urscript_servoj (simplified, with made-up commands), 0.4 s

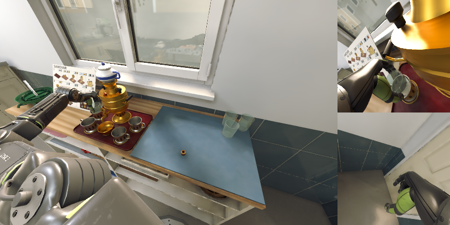R joints 126 93 -87 125 78 -104 53, 339 -440 304, -1 -1 -100, 88 -48 0, 38, tips 15 10 124, 15 84 125, 6 43 74, -10 40 66, -22 39 60. L joints 121 113 -114 74 65 -45 16, 279 802 101, 12 15 -98, -67 -72 -19, 67, tips 15 -4 124, 24 -87 125, 6 -87 125, -10 -43 56, -22 -41 51. Torso joints 336. Base. Head 37 40. Camera 87 52 554, 61 46 -64, 60 -80 0
right: servoj([2.1960, 1.6310, -1.5141, 2.1779, 1.3635, -1.8110, 0.9164])
right: rq_move(154)
right: set_thumb([0.015, 0.010, 0.124])
right: set_index([0.015, 0.084, 0.125])
right: set_middle([0.006, 0.043, 0.074])
right: set_ring([-0.010, 0.040, 0.066])
right: set_little([-0.022, 0.039, 0.060])
left: servoj([2.1067, 1.9710, -1.9899, 1.2945, 1.1419, -0.7828, 0.2716])
left: rq_move(76)
left: set_thumb([0.015, -0.004, 0.124])
left: set_index([0.024, -0.087, 0.125])
left: set_middle([0.006, -0.087, 0.125])
left: set_ring([-0.010, -0.043, 0.056])
left: set_little([-0.022, -0.041, 0.051])
set_torso([0.336])
set_base([0.000, 0.000, 0.0000])
set_head([0.6477, 0.7003])

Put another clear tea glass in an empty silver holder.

right: servoj([2.1978, 1.6284, -1.5124, 2.1754, 1.3650, -1.8138, 0.9157])
right: set_thumb([0.015, 0.011, 0.124])
right: set_index([0.015, 0.083, 0.125])
right: set_middle([0.006, 0.043, 0.075])
right: set_little([-0.021, 0.039, 0.060])
left: servoj([2.1020, 1.9359, -1.7695, 1.3056, 1.1446, -0.9991, 0.1992])
left: rq_move(10)
left: set_thumb([0.015, 0.007, 0.124])
left: set_index([0.024, -0.099, 0.125])
left: set_middle([0.006, -0.100, 0.125])
left: set_ring([-0.010, -0.040, 0.061])
left: set_little([-0.022, -0.039, 0.056])
set_torso([0.335])
set_base([0.000, 0.000, -0.0001])
